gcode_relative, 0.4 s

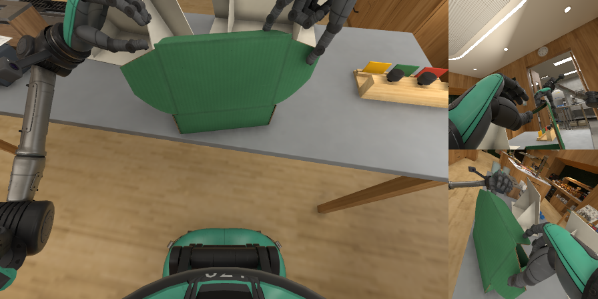R 507 -123 213, -3 34 -94, 57 78 26, 51, tips 15 0 125, 21 99 125, 6 35 72, -10 34 66, -20 35 59. L 500 145 232, -14 -96 -23, -29 27 -92, 21, tips 15 -29 125, 21 -65 125, 4 -65 125, -13 -65 121, -27 -67 109. Base. Head 0 47. Camera 189 0 394, 46 0 -89, 0 -100 0

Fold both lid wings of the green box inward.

T1 G91 G1 X-1.3 Y-0.4 Z-0.1 A0.0 B0.0 C0.0 S49.2
T1 M100 (thumb) 0.0 -0.2 -1.1
T1 M100 (index) 0.3 -1.2 0.7
T2 G91 G1 X-1.7 Y3.8 Z4.2 A0.7 B-3.9 C0.9 S20.8
